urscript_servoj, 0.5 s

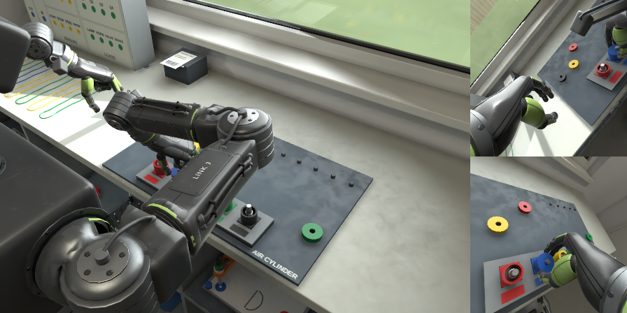R joints 90 -4 -97 97 67 -109 141, 407 64 65, -2 5 -100, 74 -67 -5, 40, tips 16 18 124, 24 73 125, 7 74 126, -10 43 56, -22 42 51. L joints 77 86 -66 125 84 -65 21, 408 320 158, -1 0 -100, -94 34 1, 31, tips 15 -24 124, 24 -70 125, 6 -70 125, -10 -40 66, -21 -39 60. Torso joints 397. Base. Camera -62 -485 709, 59 48 -65, 61 -79 -2
servoj([1.5720, -0.0671, -1.6993, 1.6868, 1.1687, -1.9037, 2.4614]) # right
rq_move(147) # right
set_thumb([0.016, 0.018, 0.124]) # right
set_index([0.024, 0.073, 0.125]) # right
set_middle([0.007, 0.074, 0.126]) # right
set_ring([-0.010, 0.043, 0.056]) # right
set_little([-0.022, 0.042, 0.051]) # right
servoj([1.3501, 1.5044, -1.1529, 2.1829, 1.4613, -1.1421, 0.3654]) # left
rq_move(174) # left
set_thumb([0.015, -0.024, 0.124]) # left
set_index([0.024, -0.070, 0.125]) # left
set_middle([0.006, -0.070, 0.125]) # left
set_ring([-0.010, -0.040, 0.066]) # left
set_little([-0.021, -0.039, 0.060]) # left
set_torso([0.397])
set_base([0.000, 0.000, 0.0000])

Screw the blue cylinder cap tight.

servoj([1.6120, 0.0058, -1.7250, 1.8264, 1.0736, -1.7786, 2.2309]) # right
rq_move(98) # right
set_thumb([0.015, 0.009, 0.124]) # right
set_index([0.024, 0.084, 0.125]) # right
set_middle([0.007, 0.085, 0.126]) # right
set_ring([-0.010, 0.041, 0.062]) # right
set_little([-0.021, 0.040, 0.056]) # right
servoj([1.3504, 1.5036, -1.1528, 2.1829, 1.4608, -1.1428, 0.3662]) # left
set_little([-0.021, -0.039, 0.059]) # left
set_base([0.000, 0.000, -0.0003])
